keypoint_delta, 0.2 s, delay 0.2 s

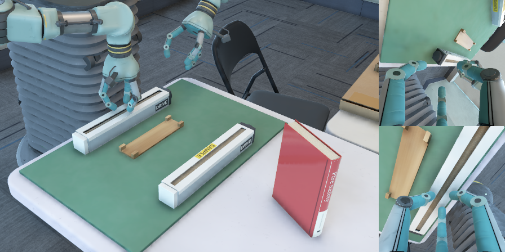R -163 652 1046, 0 100 0, -77 0 64, 34, tips 0 -24 146, 22 13 146, -22 13 146. L -9 601 1217, -43 73 -53, 43 -34 -83, 70, tips 0 43 147, 37 -21 147, -37 -22 147. Camera 727, 1 57 82, 100 -2 0

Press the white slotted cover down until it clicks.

R500502499486501512516501488t500511500i491495500m509495500 L500500500498502504502498496t500500500i500500500m500500500
